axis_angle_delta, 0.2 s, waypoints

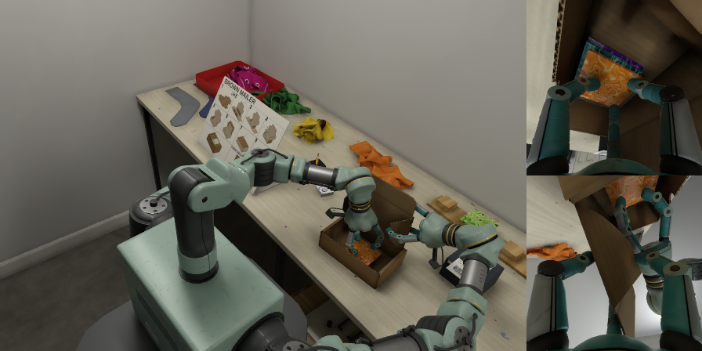R 667 -57 159, 5 88 -48, -63 40 67, 62, tips 0 -38 147, 33 23 147, -34 19 146. L 612 11 49, 10 -20 -97, 48 87 -13, 47, tips 0 31 146, 27 -16 146, -28 -16 146. Base. Camera -175 -395 984, 52 57 -63, 76 -65 3

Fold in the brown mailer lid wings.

right position: 0.1 -0.1 -0.1; rotation: -0.13 -0.82 -0.56 0.2; gripper: 6.2; thumb: 0.0 0.0 0.0; index: 0.0 -0.3 0.0; middle: 0.0 0.1 0.0
left position: 0.0 0.0 -0.5; rotation: -0.61 0.79 -0.11 0.6; gripper: 5.0; thumb: 0.0 0.6 0.2; index: 0.0 0.0 0.0; middle: 0.0 0.0 0.0
base: 0.0 0.0 0.0
